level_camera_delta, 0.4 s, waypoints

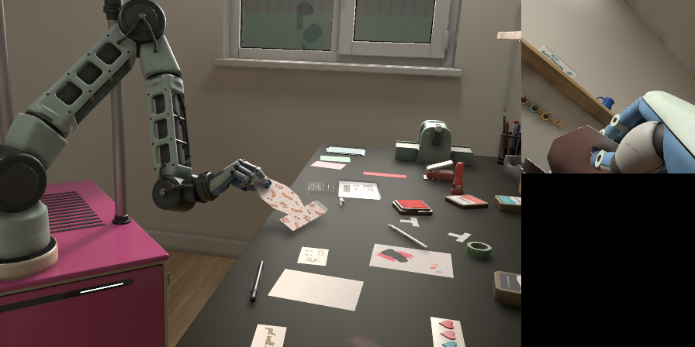R 19 321 1122, 91 30 -27, 26 -95 -17, 0, tips 13 33 104, 19 42 105, 5 41 105, -8 34 53, -17 33 48. Camera 391, 1 26 97, 100 -3 0

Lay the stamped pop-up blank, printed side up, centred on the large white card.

R510470420499501499501t501510496i499495498m500495497r499500497l500500498
